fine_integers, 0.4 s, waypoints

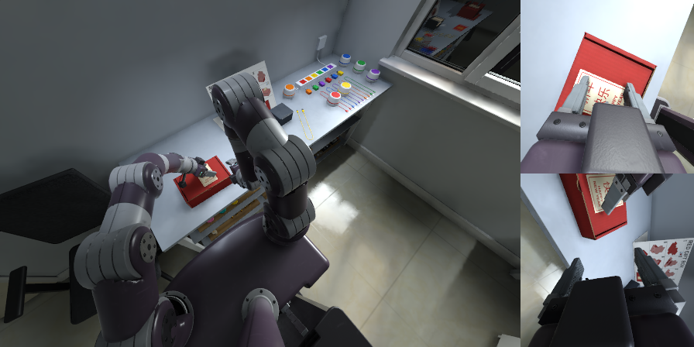R 375 -211 198, 68 -3 -73, 73 -4 68, 94. L 518 -137 109, 9 -49 -87, -98 -19 0, 64. Base. Camera -7 -45 874, 39 -32 -86, -63 -78 0
37492,-21062,19837,18228,17286,6848,9369,51831,-13652,10937,21244,-17506,5658,6410,0,0,0

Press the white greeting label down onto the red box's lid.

37200,-23120,21017,18586,17517,6410,9400,51908,-13596,9609,21216,-17474,5635,6410,-8,13,0
